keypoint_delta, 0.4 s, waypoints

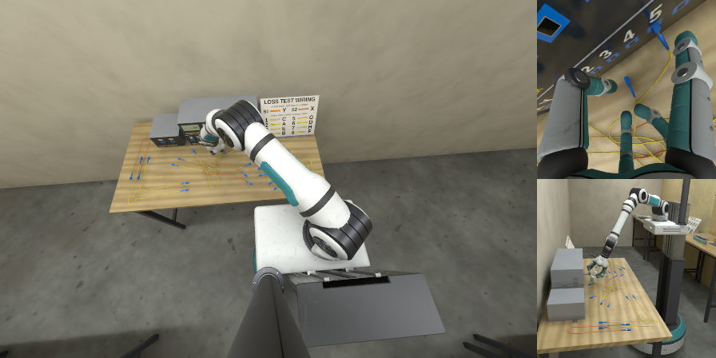R -284 879 607, -5 91 42, 10 42 -90, 33, tips 0 -35 141, 97 -31 142, 11 16 134, -12 15 134, -97 -31 142. Base. Camera 950, 0 91 41, 100 0 0

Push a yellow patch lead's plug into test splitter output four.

R496509509512511484504501492t500511492i516495488m500500499r499500499l484495488
